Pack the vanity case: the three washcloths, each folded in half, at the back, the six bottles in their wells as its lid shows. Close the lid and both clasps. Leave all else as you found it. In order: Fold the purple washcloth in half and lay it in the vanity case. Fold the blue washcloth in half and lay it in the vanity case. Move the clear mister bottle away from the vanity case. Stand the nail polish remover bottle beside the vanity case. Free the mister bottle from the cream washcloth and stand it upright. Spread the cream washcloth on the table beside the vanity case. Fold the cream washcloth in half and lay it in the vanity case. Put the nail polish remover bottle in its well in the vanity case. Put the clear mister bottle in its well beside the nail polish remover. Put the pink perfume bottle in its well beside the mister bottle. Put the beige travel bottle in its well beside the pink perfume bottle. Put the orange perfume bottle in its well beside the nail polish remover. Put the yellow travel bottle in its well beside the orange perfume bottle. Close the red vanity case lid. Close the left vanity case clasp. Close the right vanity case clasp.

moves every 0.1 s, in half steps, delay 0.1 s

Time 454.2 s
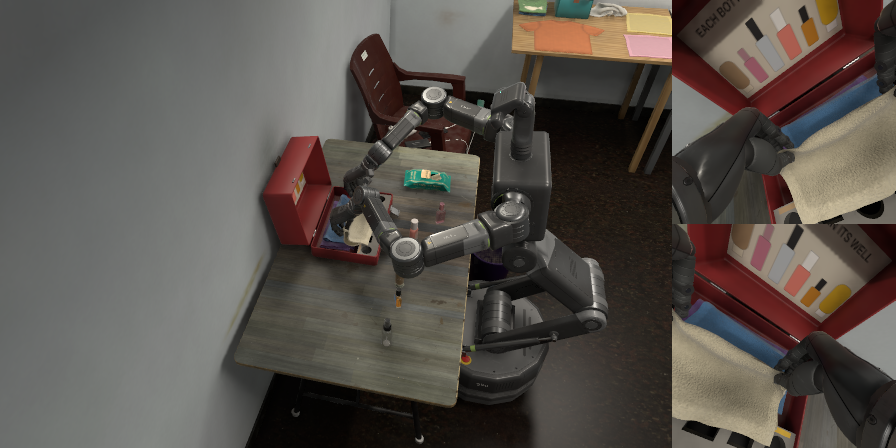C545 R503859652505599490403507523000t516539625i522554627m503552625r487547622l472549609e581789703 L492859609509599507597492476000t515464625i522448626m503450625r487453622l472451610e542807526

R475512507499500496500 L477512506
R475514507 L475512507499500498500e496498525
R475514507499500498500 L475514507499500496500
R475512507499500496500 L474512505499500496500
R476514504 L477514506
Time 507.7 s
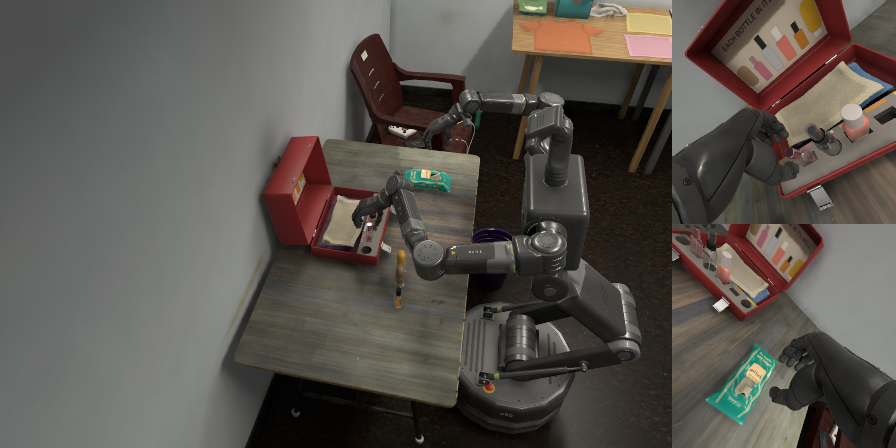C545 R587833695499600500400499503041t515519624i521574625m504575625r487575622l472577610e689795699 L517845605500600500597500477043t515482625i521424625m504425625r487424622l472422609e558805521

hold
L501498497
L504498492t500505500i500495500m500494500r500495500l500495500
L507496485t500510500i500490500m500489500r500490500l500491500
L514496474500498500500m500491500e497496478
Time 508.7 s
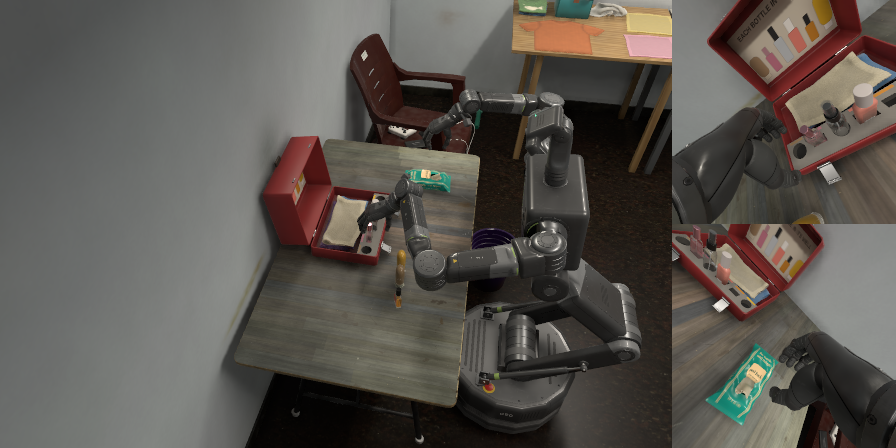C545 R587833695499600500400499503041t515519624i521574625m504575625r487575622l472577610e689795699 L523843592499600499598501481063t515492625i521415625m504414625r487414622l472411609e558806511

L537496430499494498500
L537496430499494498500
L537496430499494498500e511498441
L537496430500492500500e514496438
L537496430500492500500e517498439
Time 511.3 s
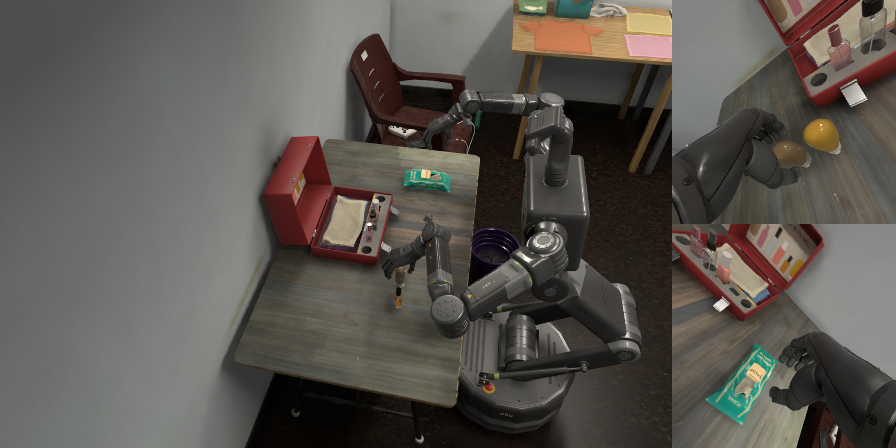C545 R588833695499600500400499503041t515519624i521574625m504575625r487575622l472577610e689796699 L541862559500600500600500493053t515488624i521419626m504419625r487419622l472416610e568816477

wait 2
Lt500495500i500505500m500505500r500505500l500504500
hold
Lt500495500i500505500m500505500r500505500l500503500
Lt500496500i500505500m500505500r500506500l500503500
Lt500496500i500505500m500505500r500506500l500504500
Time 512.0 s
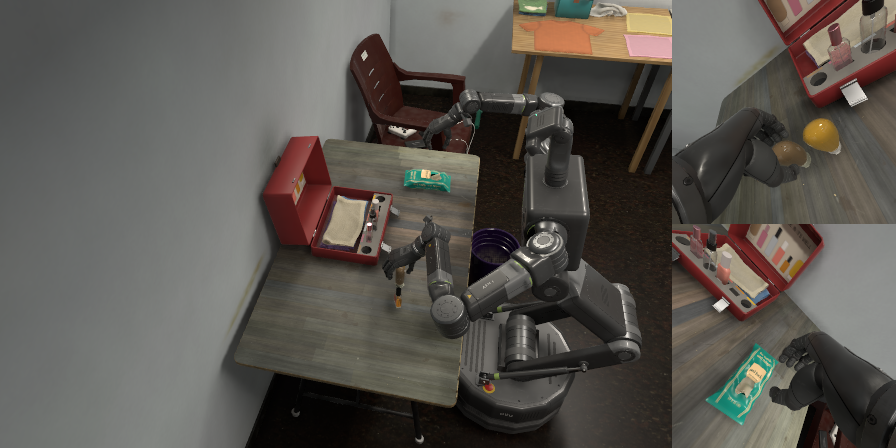C545 R588833695499600500400499503041t515519624i521574625m504575625r487575622l472577610e689796699 L541862559500600500600500493043t515483624i521425625m504425625r487424622l472420610e568816477

Lt500496500i500505500m500505500r500506500
Lt500496500i500505500m500505500r500506500l500503500
Lt500496500i500505500m500505500r500506500l500504500
Lt500496500i500506500m500505500r500506500
Lt500496500i500506500m500505500r500506500l500504500
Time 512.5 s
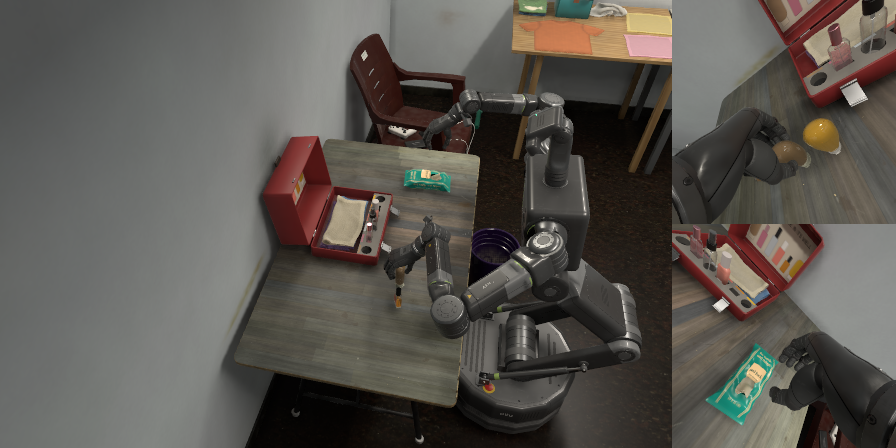C545 R588833695499600500400499503041t515519624i521574625m504575625r487575622l472577610e689796699 L541862559500600500600500493029t516477624i521433626m504433625r487435622l472426610e568816477

Lt499500500i500506500m500505500r500506500l500504500
Lt500496499i500502499m500501499r500503500l500508500
L501500497499500498500t500489498i500503499m500501499l500509500
Lt501483496i500505498m500501499
Li500507498m500503499
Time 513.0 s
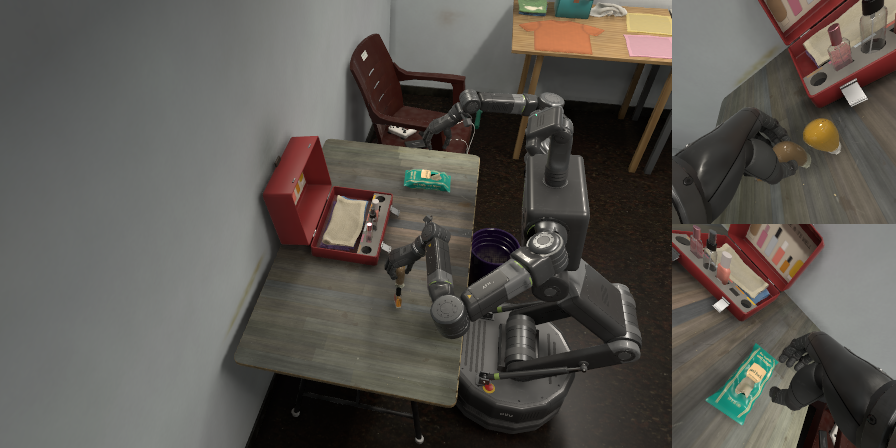C545 R588833695499600500400499503041t515519624i521574625m504575625r487575622l472577610e689796699 L541862559501600500600499493025t515475624i521436626m504435625r487440622l472437610e568816477

Lt501485496i500509497m500506498r500502500l500503500
Lt501486497i499510497
hold
hold
hold
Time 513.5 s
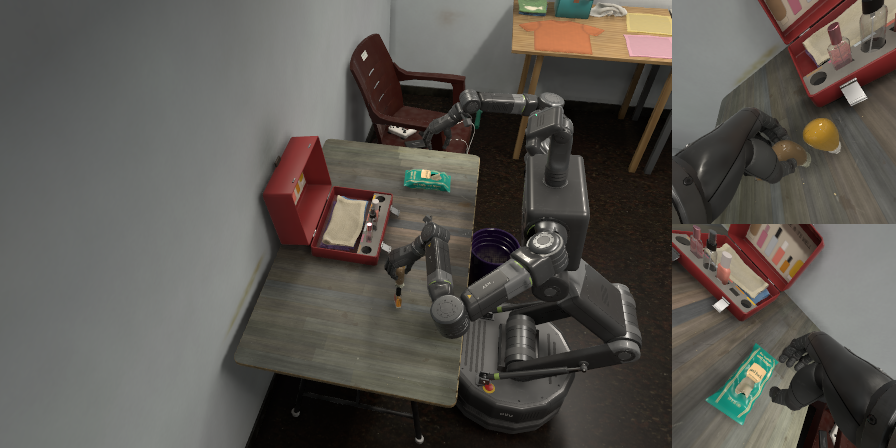C545 R588833695499600500400499503041t515519624i521574625m504575625r487575622l472577610e689796699 L541862559501600500600499493024t515474624i521436625m503435625r487442622l472440610e568816477

hold
hold
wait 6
L500500500
hold
hold
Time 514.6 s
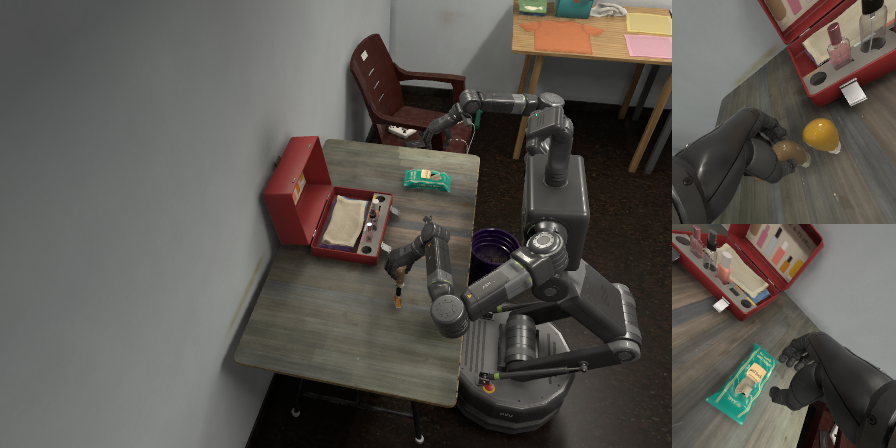C545 R588833695499600500400499503041t515519624i521574625m504575625r487575622l472577610e689796699 L541862559501600500600499493024t515474624i521436625m503435625r487442622l472440610e568816478

L499500498
hold
hold
L499496498
L499490498
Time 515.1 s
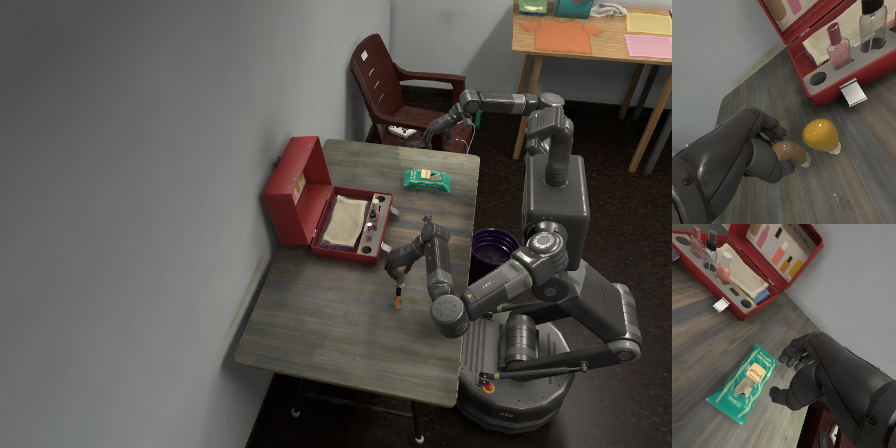C545 R588833695499600500400499503041t515519624i521574625m504575625r487575622l472577610e689796699 L541863559501600500600499493024t515474624i521436625m503435625r487442622l472440610e568816478

L501478497
L501466497
L501456497
L502448499
L500446500
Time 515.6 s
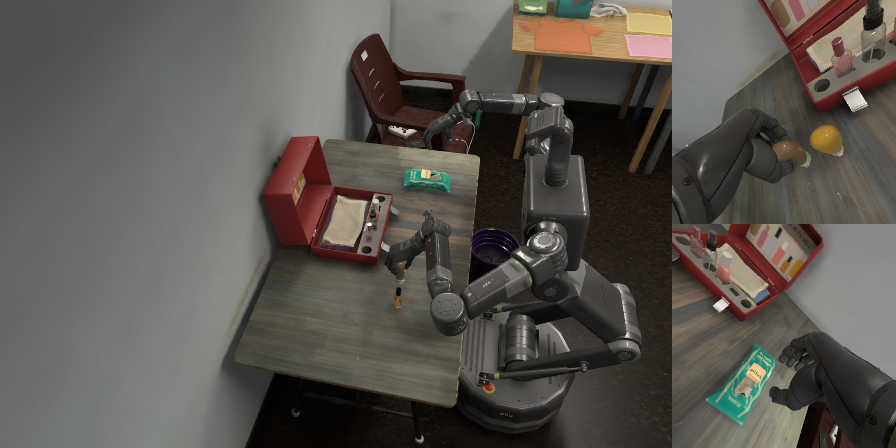C545 R588833695499600500400499503041t515519624i521574625m504575625r487575622l472577610e689796699 L541854559501600500600499493024t515474624i521436625m503435625r487442622l472440610e567813478

L496446501
L489454506
L481464511500502500500e489476512
L471478519500504500500
L460486526501506502500
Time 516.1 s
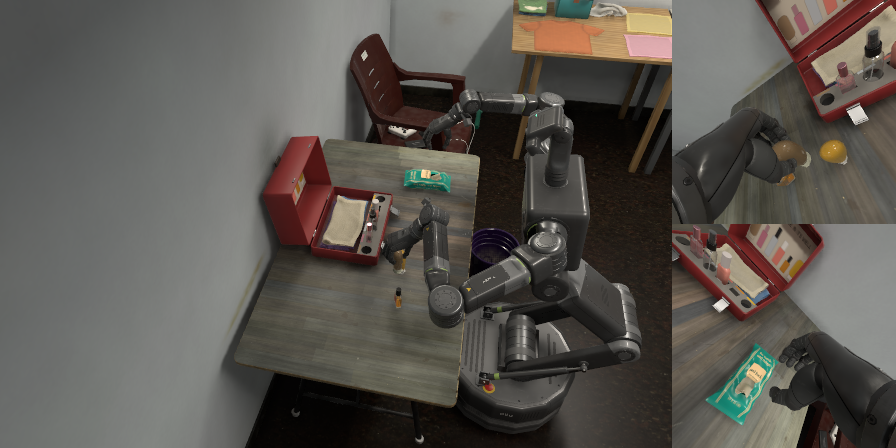C545 R588833695499600500400499503041t515519624i521574625m504575625r487575622l472577610e689795699 L537843562500600500600500491024t515474624i521436625m503435625r487442622l472440610e564807481

L457494530501508502500
L455494530501508502500
L455496530502506499500
L459496533503506501500
L464496536501506502500
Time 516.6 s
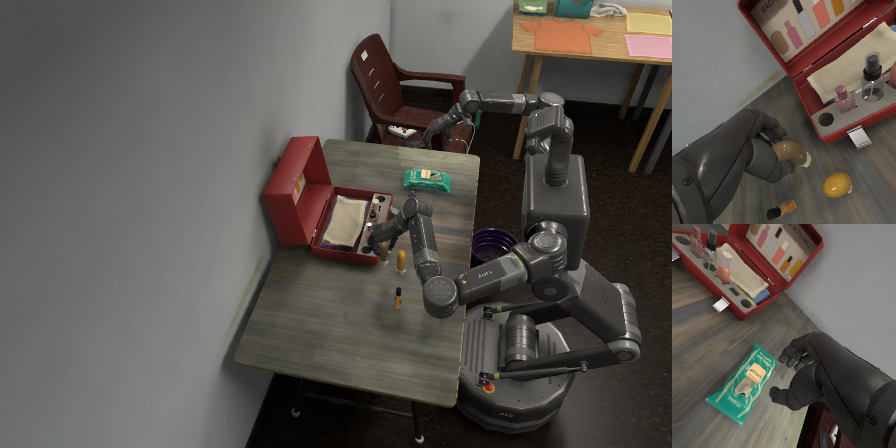C545 R587833695500600500400500503041t515519624i521574625m504575625r487575622l472577610e689795699 L525842571500600500599500485024t515474624i521436625m503435625r487442622l472440610e561807489

L467496539501506502500
L473498543
L476500546501504502500e489492546
L477500548501506502500
L478498548500506500500
